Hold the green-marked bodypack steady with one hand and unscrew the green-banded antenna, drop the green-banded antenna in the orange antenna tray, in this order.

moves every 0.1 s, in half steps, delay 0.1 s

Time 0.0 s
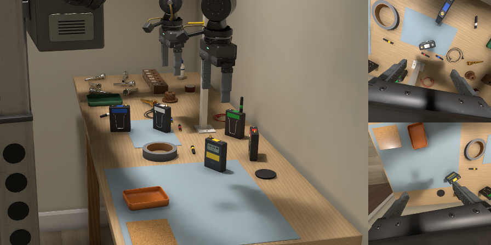C520 R517612610500600500466500594110e489514563 L488627725500600500466500594110e481525777

hold
B495500500
B484500500
B473500500
B473500500
B483500499
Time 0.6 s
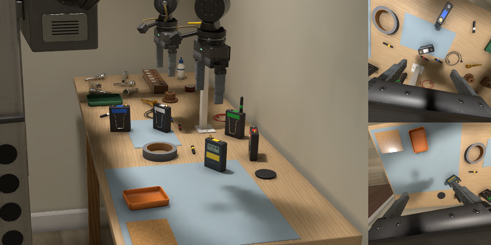C520 R509612607500600500466500594110e482514561 L480627722500600500466500594110e473525774

B495500491
B500500475
R514506502 B501500456
L502500496 B501500442
L490494490 B500500437
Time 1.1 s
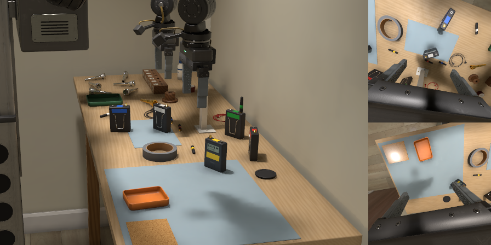C520 R500613595500600499476500597110e466514551 L483628713499600500476500597110e481525764

R488498494 B500500441
B500500454
B500500473
R509498508
L500500507
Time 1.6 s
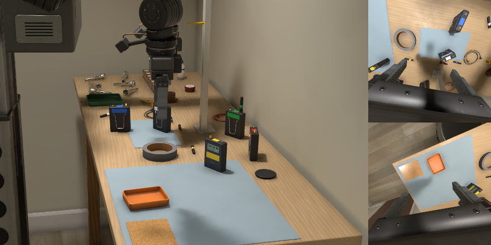C520 R485613579500600500490500599110e447514541 L485627699500600500490500599110e491525750

hold
hold
hold
hold
R501500502
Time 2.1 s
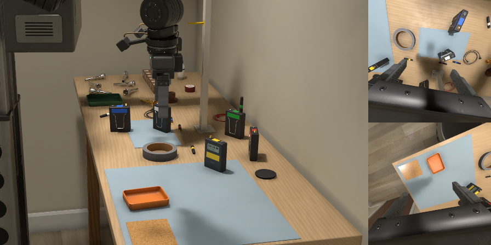C520 R485612580500600500489500599110e447514542 L485627699500600500489500599110e491525751

L500500500
hold
hold
hold
hold
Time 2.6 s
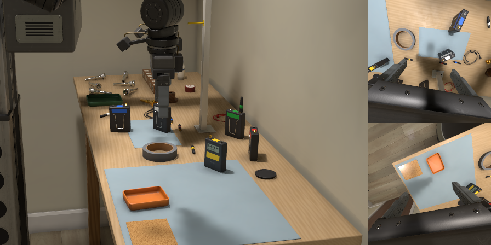C520 R486612580500600500489500599110e448514542 L485627699500600500489500599110e491525751

R499500498500502500500
R496500495502504499500
R496502491504508499500
R493504488506510498500e474512485
R492506486508514497500e471518484
R490510487509516498500e463520478
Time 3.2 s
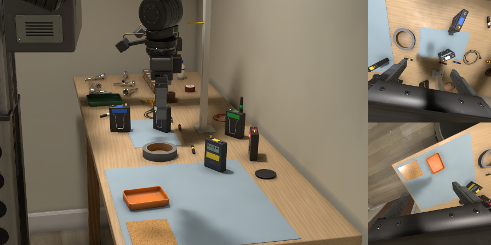C520 R485613579501600502494498600110e444516540 L485627699500600500489500599110e491525751

R490514490512518499500e460536473
R490518493514520499500e460544473
R489522498517520500500e460554473
R489528506520518500500e460560473
R490532517522518499500e466572478
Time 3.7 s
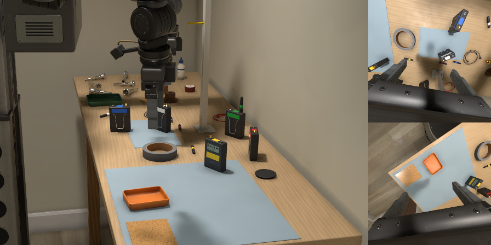C520 R482616576503599512508488599110e435524534 L485627699500600500489500599110e491525751

R494536529523516500500e470576477
R501538542524514502500e484584482
R505538554527508502500e496592491
R509536566527506502500
R515534576527502502500e521588502
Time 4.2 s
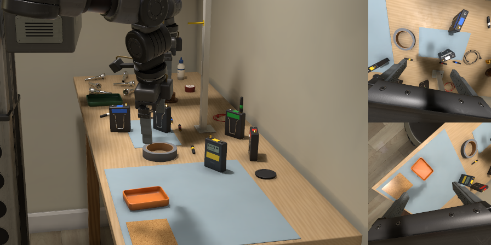C520 R482625584505595531520469593110e429543529 L485627699500600500489500599110e491525751

R518530584525498504500e534586509
R521524592524492505500e546578515
R524518595521488504500e560570523
R524510595517486502500e565554526
R522506596516484501500e568546531
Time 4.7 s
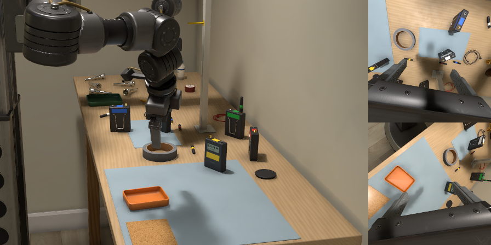C520 R486631604501587549519451585110e438563532 L485627699500600500489500599110e491525751

R522500589511482502500e574534535
R520496583508482501500e576524538
R519492576506480501500e574512539
R516492568502482499500e569504538
R515490559500482497500e566494538
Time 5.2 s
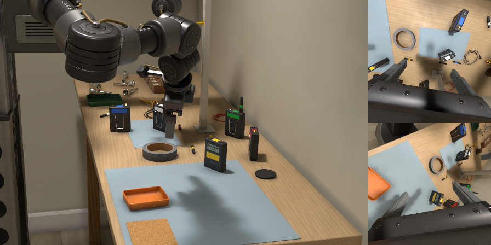C520 R491632624492582556507444583110e456571540 L485627699500600500489500599110e491525751

R510492550499484498500e559490535
R510490540499486498500e547490530
R508492531496488498500e539488526
R507494522496490498500e535486524
R505496516e525488516
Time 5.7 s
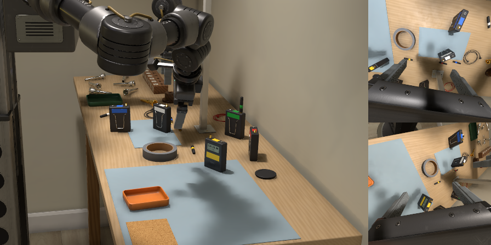C520 R494630636486583554496445583110e469569548 L485627699500600500489500599110e491525751

R503496510499496498500
hold
hold
hold
R502500503498500501460 L499498498499498498490
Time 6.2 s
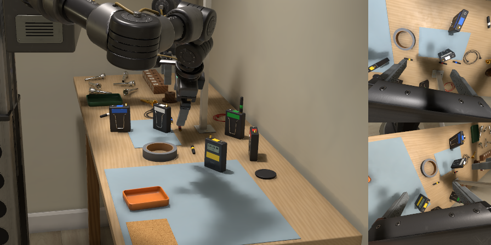C520 R495629638485584553492446584110e472567550 L485627699500600500489500599110e491525751

R505498506498500501460 L499494496495494496500
R508498511496502501460 L497490490488488491500
R512496516494502499460 L496486485483482488500
R517494522492504499460 L493484480476474485500
R520494527490504500467 L490482477469468486500
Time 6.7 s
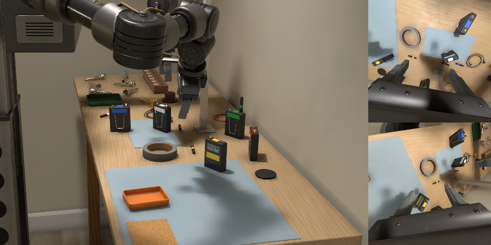C520 R497628641486586550494449586058e477567554 L484625697508599491479511597100e491525754

R526494535487504500500 L487486472462458486500
R533492540487504500500e554482555 L486490471454452489500
R538490547486506498500e560466563 L484498472451444494500
R541490552486506498500e557458565 L488504474446440498500
R544490555486506498500e558458574 L493512478445436504500
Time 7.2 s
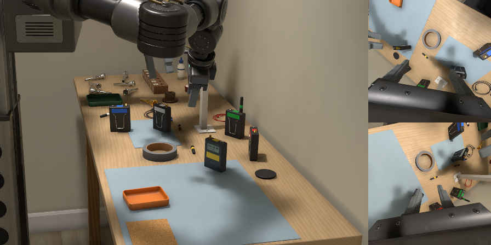C520 R504627649487590542497457590040e486564563 L481623691523591466449541575100e491530762

R548490557486506498500e556462581 L498520481445432507500
R548490557486506498500e553456583 L509530486447430510500
R549490558486506498500e545456586 L518538487449430508500
R548490557486506498500e542464589 L528546491453428508500
R545492556486506498500e535462589 L535552496456428505500e486618505
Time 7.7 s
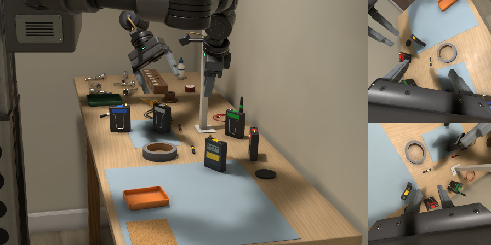C520 R517624664490595531501469595040e501552586 L483631686546572448418557507100e492557770

R540494550488506497500e527458580 L538552497464434502500e484612502
R537496542490504497500e520464570 L536552498470442500500e491564484
R534496539490504497500 L538548501475444496500e504528455
R537498542490504497500 L550552503472438493500e497544442
R543498550488506497500 L560558500468428491500e482588449
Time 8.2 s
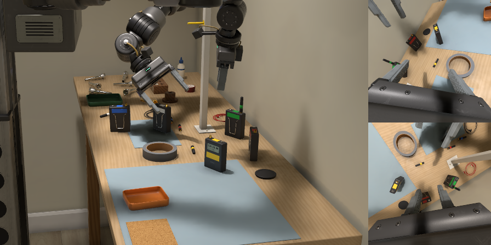C520 R525623674493597523504477597040e506546601 L492642686568561459427552457100e491571767

R546500558488506497500 L570562500466420488500e466616455
R549502561486506495500 L578558504466412485500e457616452
R546506558486506495500 L583548507464406482500e453608440
R544510552486506495500 L589538508463402480500
R539516546486506495500 L592528516463400480500
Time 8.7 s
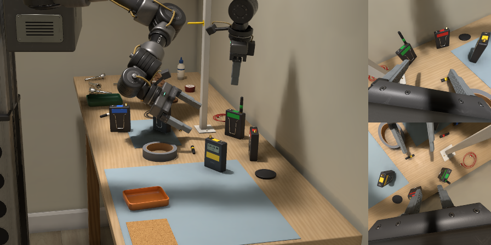C520 R536624687496599513508487599040e508543624 L510655687589546500481537409100e483594755

R534522539486506495500 L588520524462400483500
R527526532488506497500 L576514535465406486500
R520526523489506496500 L560512540469416488500
R512526513490506497500 L544510539474430492500
R508524507492504496500 L532508533478442494500
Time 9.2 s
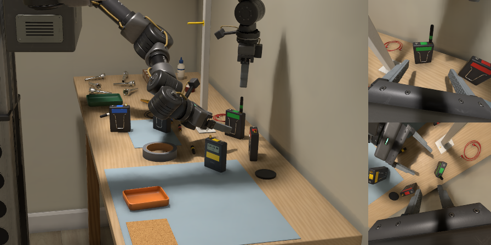C520 R543629695498600503513497599040e505545647 L527660694573543553555509417100e473609738

R502518503 L521506524485460496500
R501512502 L512506516490474497500
L504502509494488499500
R500502500 L502500503
hold
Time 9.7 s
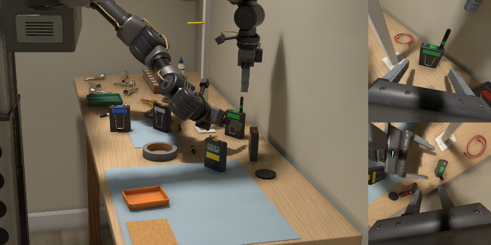C520 R544633695500600500514500599040e503548652 L531661699558548566575500434100e470610731

L502500499500500500500
hold
hold
hold
L502502506
L507506512
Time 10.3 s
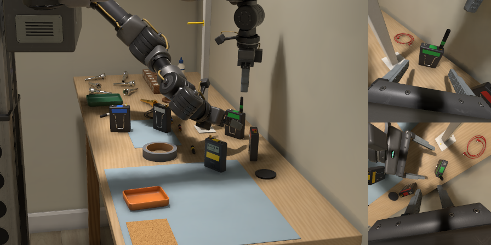C520 R544633695500600500514500599040e503548652 L531661699558548566575500434100e470610730

L516514521
L523518528
L528524534
L529524536500498500493
L529524536
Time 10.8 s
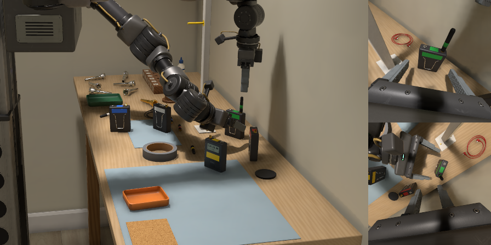C520 R544633695500600500514500599040e503548652 L536665705558548566575500434100e471610733

L527522532500498500481
L520518527
L513512518
L506506508
hold
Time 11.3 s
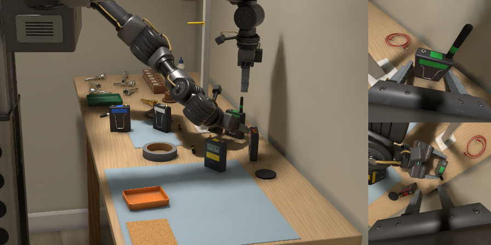C520 R544633695500600500514500599040e503548652 L541669711557548567576500435081e471610733

hold
L500500500500500500460
L500500500500500500460
L500500500500500500460
L499498498500500500460
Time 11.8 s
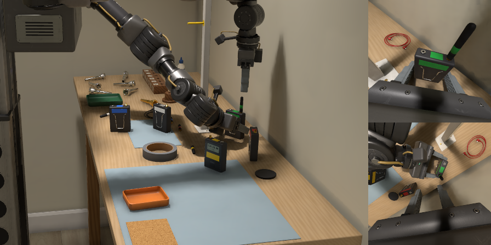C520 R544633695500600500514500599040e503548652 L541670711557548567576500435065e471610733

L500498500500500500490
L500498500500500500490
L500500500500500500490
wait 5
L499490496500504500500
R499500498 L498484491500508500500
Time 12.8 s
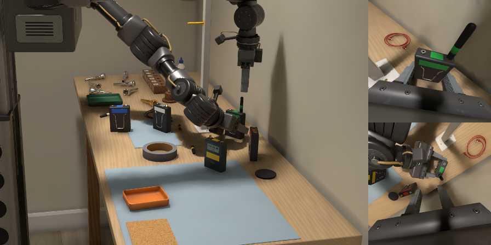C520 R544633695500600500514500599040e503548652 L541670711557548567576500435065e471610733

R494500495 L495478476500512500500
R487500492 L488482461500514500500
R479508486 L484488449500516500500
R473518480497502500496 L483496445502516499500
R477534482 L488502454502514499500
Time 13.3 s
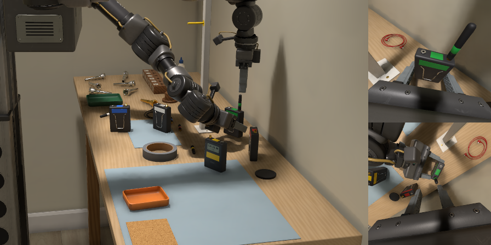C520 R542633694500600500514500599040e504548649 L540666705563548561570500428065e472609735

R486544491500500500490 L490502467500510500500
R493550498500500500500 L495502486
R498548501500500500496
R498538501
R500526500
